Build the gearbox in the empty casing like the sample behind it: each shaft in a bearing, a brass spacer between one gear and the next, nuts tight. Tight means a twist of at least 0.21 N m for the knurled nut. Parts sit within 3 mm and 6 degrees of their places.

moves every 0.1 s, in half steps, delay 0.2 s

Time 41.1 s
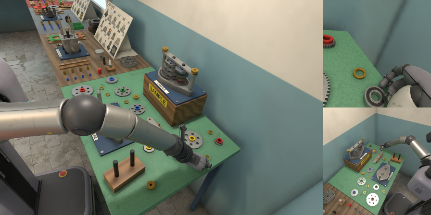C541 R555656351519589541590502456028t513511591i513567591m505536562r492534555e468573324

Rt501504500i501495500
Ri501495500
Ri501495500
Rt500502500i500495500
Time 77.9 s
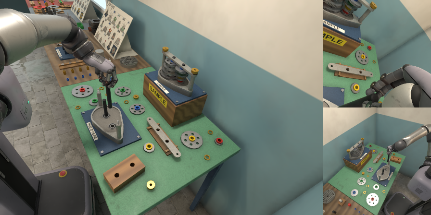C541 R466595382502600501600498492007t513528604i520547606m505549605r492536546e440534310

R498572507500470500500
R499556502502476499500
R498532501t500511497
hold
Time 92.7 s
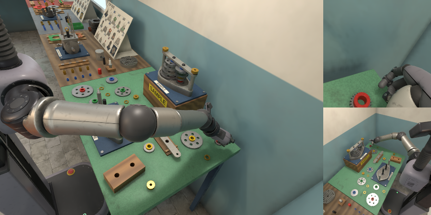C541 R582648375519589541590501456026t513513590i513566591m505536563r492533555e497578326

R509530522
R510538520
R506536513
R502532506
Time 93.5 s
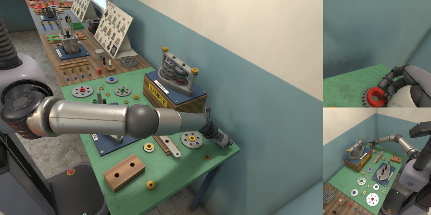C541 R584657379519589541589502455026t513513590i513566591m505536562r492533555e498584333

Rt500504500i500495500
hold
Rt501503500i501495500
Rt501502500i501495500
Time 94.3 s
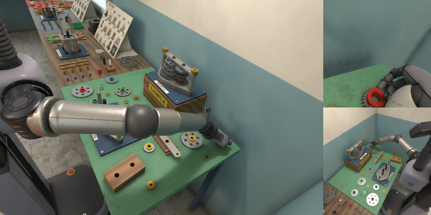C541 R584657379519589541589501455018t514518590i514561591m505536562r492533555e498584333

Rt500501500i500498500
Rt500504499i501495499m500500499r500501499
Rt501508497i502491497m500500497r500500497
Rt501511496i502490496
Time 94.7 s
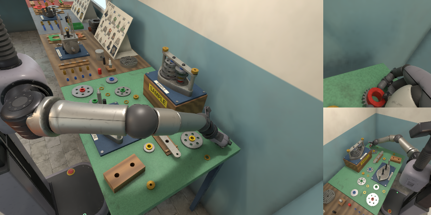C541 R584657379519589541589501455017t514519591i514561591m505536562r492534555e498584333

Rm500500497r500500498
Rt501512496i501489496m500500497r500500498
Rr500500498
Rm500500497r500500498
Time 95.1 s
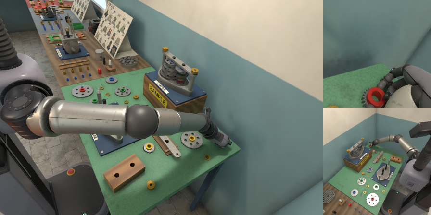C541 R584657379519589541589502455017t514519590i514560591m505537558r492534552e498584333

Rr500500498
hold
Rm500500498r500500498
hold
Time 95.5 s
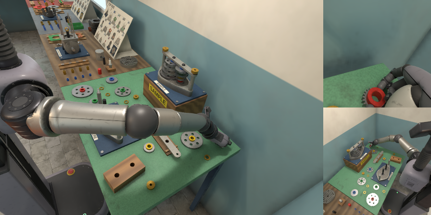C541 R584657379519589541589501455017t514519591i514560591m505537555r492534550e498584333

hold
Rm500501499r500501499
R498496501
R498490501
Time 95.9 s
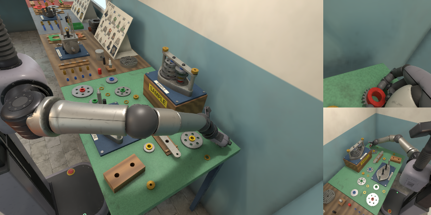C541 R584657379519589541589501455017t514519591i514560591m505537554r492534548e498584333

R498480501
R498468501t500508497i501492497m500500499r500501499
R496452501t500505499i501495499
R492434500
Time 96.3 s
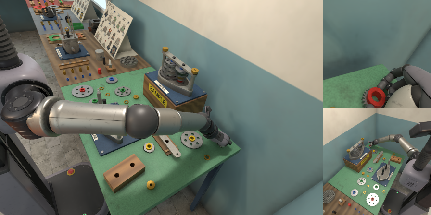C541 R584655379519589541589502455017t514519591i514561591m505538553r492535548e498583332

R479422500t500506498i501493498
R463420503t500507497i501492497
R452432502t500509497i501491497
R453450504t501510496i502490496
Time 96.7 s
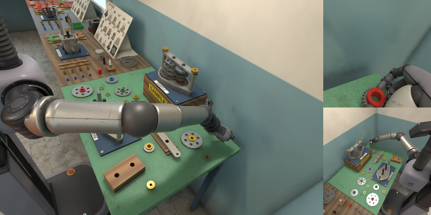C541 R582643379519589541589501455017t514519591i514560592m505537552r492536547e497576328

R465470502t501511496i502489496
Rt501512496
Ri502488495
hold
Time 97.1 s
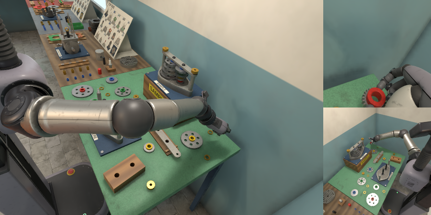C541 R575637379519589541589501455017t514519591i514560592m505537552r492536547e495571323

hold
B499501500
B493504500
R496496501 B482510500
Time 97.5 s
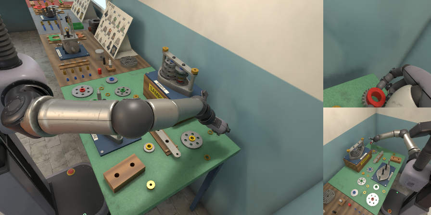C541 R575637379519589541589502455017t514519591i515560592m505537552r492536547e494571323

B470517500
B460523500
B452527500
B446530500
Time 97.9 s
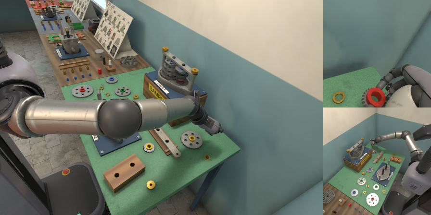C541 R562637378519589541589502455017t514519591i515560592m505537552r492536547e482570321

B444532500
B444532500
B448530500
B454526500
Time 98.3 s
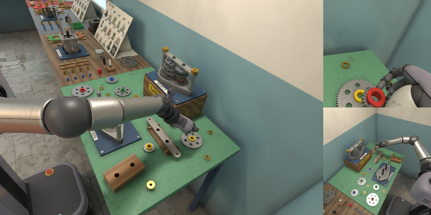C541 R536637377519589541589501455017t514519591i515560592m505537552r492536547e455571320

B463521500
B473515500
B486508500
hold
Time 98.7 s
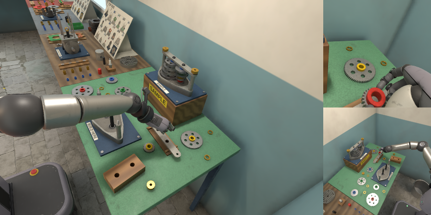C541 R517636375519589541589501455017t514519591i515560592m505537552r492536547e437571319

hold
hold
Rt502513496
hold
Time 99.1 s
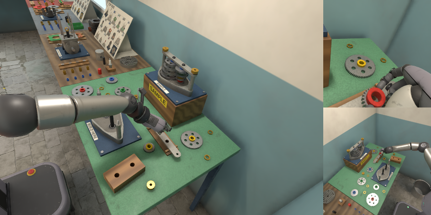C541 R517637375519589541589502455017t514519591i515560592m505537552r492536547e435571319

hold
hold
R494476502
R486454502500502500500
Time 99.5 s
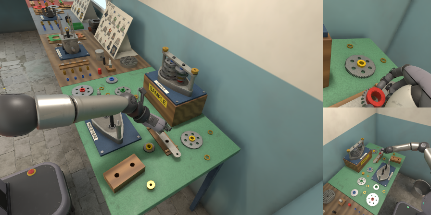C541 R516637375519589541589502455017t514519591i515560592m505537552r492536547e435571319

R461434508
R433430512500504500500
R405442516500504500500
R387456519500506500500
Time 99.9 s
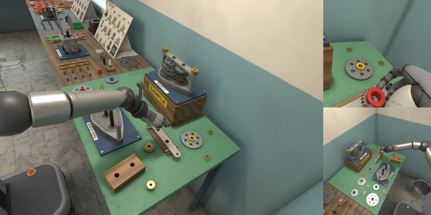C541 R511629376520589541589502454017t514519591i515560592m505537552r492536547e433566315

R377468522500506500500
R373472523500506500500
R373474523500506500500
R375476523500506500500
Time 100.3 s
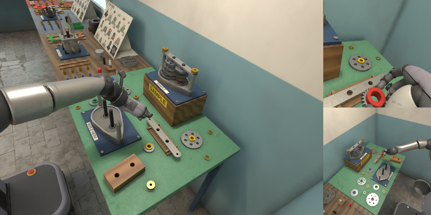C541 R492622380521589541587501451017t514519591i515560592m505537552r492536547e429560309

R385482522
R399490520498504501500e492484502
R425502514
R449512511
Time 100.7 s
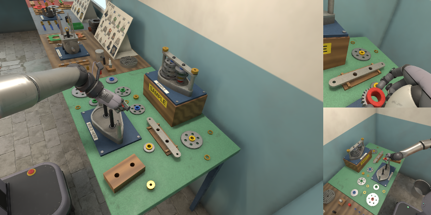C541 R473619383523589540586501449017t514519591i515560592m505537552r492536547e426556308

R473514506
R487508504
hold
hold
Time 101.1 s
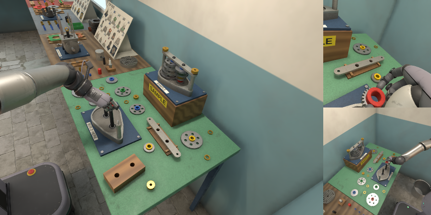C541 R466621384523589539585501448017t514519591i515560592m505537552r492536547e426556309

hold
R498506501501500502500
R498514501
R498522501
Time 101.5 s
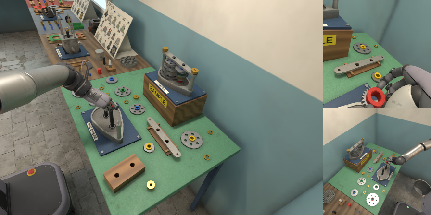C541 R466621384522589539585501448017t514519591i515560592m505537552r492536547e426556309

R498524501
R498534501
R498546501
R498560501
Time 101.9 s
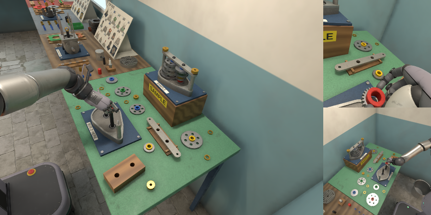C541 R466626384522589540585502448017t514519591i515560592m505537552r492536547e427558310

R498572501
R498578501
R498580501
R498568501
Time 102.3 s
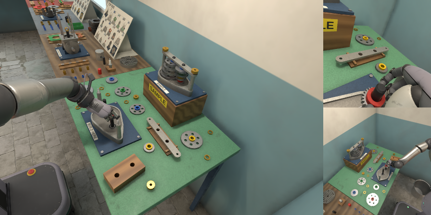C541 R466637384522589539585502448017t514519591i515560592m505537552r492536547e431561314

R498552501
R498530501
hold
hold
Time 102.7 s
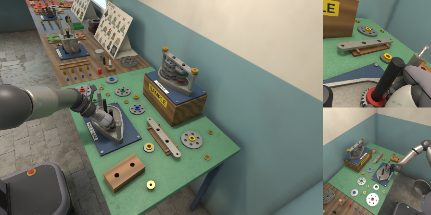C541 R466647384522589539585502448017t514519591i515560592m505537552r492536547e433565318

hold
Rt501510497i500491497
Rt500503499i500497499
Rt500499500i500501500
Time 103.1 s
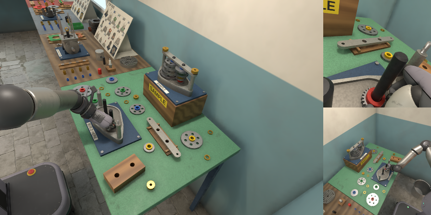C541 R466647384522589540585502448017t514519591i514560592m505537552r492536547e433565318

Rt500498500i501502500
Rt499496500i500504500
Rt499495500i500505500
Rt499495500i499504500m500499504r500499504
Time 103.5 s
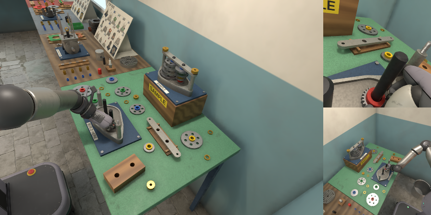C541 R466648384522589540585502448020t514517591i515562592m505537552r492536547e433565318

R498498501t499497499m500500505r500498505
Rm500500505r500498506
Rm500500505r500499505
Rm500500505
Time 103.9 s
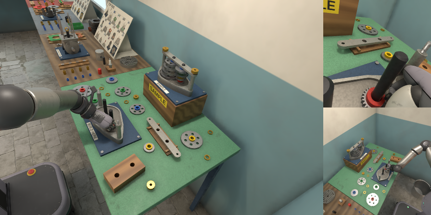C541 R466648384522589540585502448026t513513591i514566592m505537557r492534552e433565318

hold
hold
Rm500500501r500500501
hold
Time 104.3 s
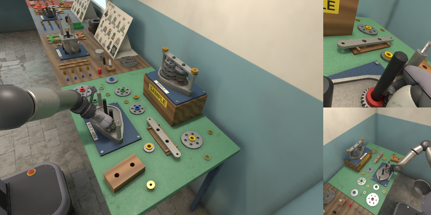C541 R466648384522589540585502448026t513513590i514566592m505537562r492534555e433565318

hold
hold
hold
R500500500
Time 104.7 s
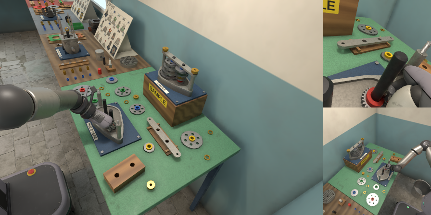C541 R466648384522589540585502448026t513513590i514566592m505537562r492534556e433565318

hold
hold
R498476501t500501500i500498500
R499450502t500504500i500495499m500500499r500500499
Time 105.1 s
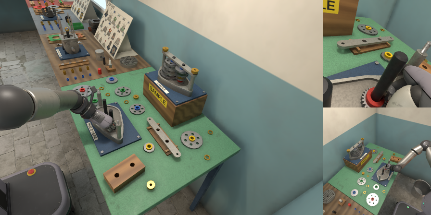C541 R466648384522589540585502448026t513513590i514566592m505537562r492534556e433565318

R499416502t501508499i501491498m500500497r500500497e479470466
R498392501t501509498i501491497
R498374501t500499500i499503501m500500501r500500501
R495368504i499506502
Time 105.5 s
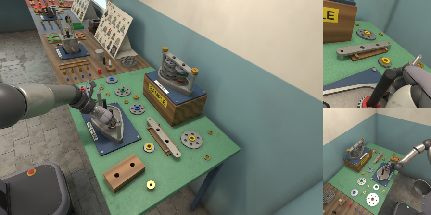C541 R466636384522589540585502448016t513519590i514558590m505537560r492534553e431561314

R484372517t500494501i499507502m500500503
R469384534500498500500
R447420560
R428460580
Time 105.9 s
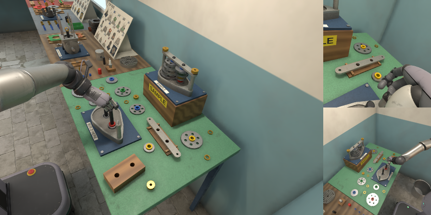C541 R464615386522589540586502448023t513515590i513564592m505537562r492534555e425553310

R416498594500498500500
R412522597500496500500e504478611
R410532598
R412534597500496500500
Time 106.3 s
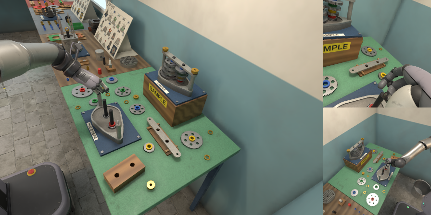C541 R452611400522589540586502449023t514515590i513564592m505537563r492534556e424546325

R410534598500496500500
R411534600500494500500
R410534598
R412536597
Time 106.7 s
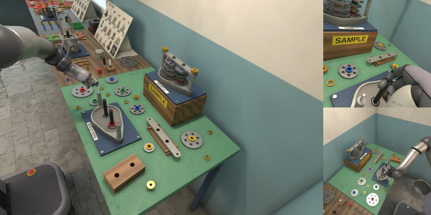C541 R437617417521589540587501451023t514515590i513564592m505537563r492534556e422545346

R414540595501496502500
R415548592500496500500
R421562586502494499500
R427578578
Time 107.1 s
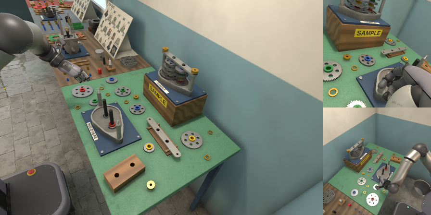C541 R423624433520589540588502453023t514515590i513564592m505537563r492534556e416549366

R443592561
R459600544501496502500
R475588526
R487568512
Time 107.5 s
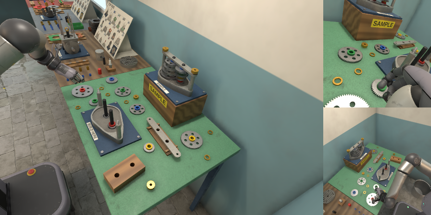C541 R412639444519589541589502455023t514515590i513564592m505537563r492534556e410559381

R495540504
hold
hold
hold
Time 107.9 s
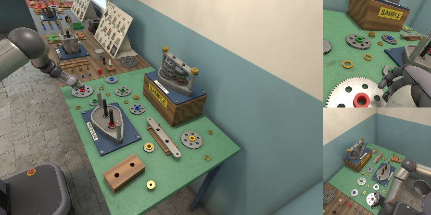C541 R411648446518589541590502456023t514515590i513564592m505537563r492534556e409565385

hold
hold
hold
hold
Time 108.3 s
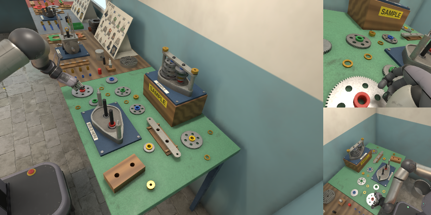C541 R411648446518589541590502456023t514515590i513564592m505537563r492534556e409565385

hold
R507512508499500498500
R511524517e507534508
R513536521e512552511
